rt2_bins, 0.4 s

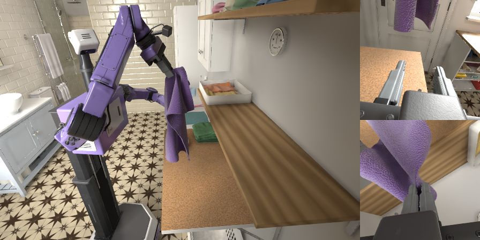R 471 -144 1481, 48 26 -84, 4 95 32, 7. L 443 59 1086, 4 -98 -18, -100 -4 0, 46. Base. Camera 597 -817 1647, -12 87 -47, 99 12 -3

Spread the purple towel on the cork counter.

0 126 132 131 101 113 171 238 128 128 128 128 128 128 131 128 128 128
